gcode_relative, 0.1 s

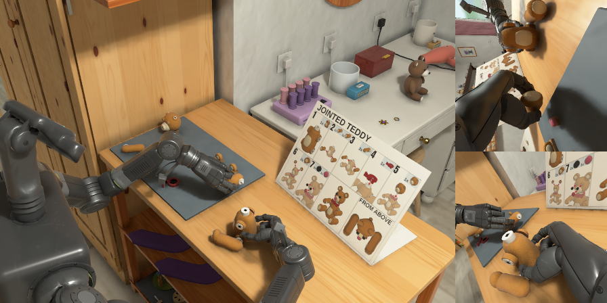R 548 15 44, -46 78 -42, 85 52 3, 28, tips 17 19 124, 15 78 126, 6 45 62, -10 43 56, -22 42 51. L 582 201 56, 71 10 -70, -13 99 1, 28, tips 15 -25 124, 23 -68 125, 6 -68 125, -10 -43 56, -22 -42 51. Base. Camera 27 -764 1028, 40 69 -61, 86 -51 -1

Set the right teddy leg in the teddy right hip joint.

T1 G91 G1 X0.0 Y0.0 Z0.0 A0.0 B0.0 C0.0 S12.8
T2 G91 G1 X1.9 Y-4.9 Z-1.8 A0.0 B0.3 C-4.0 S13.2
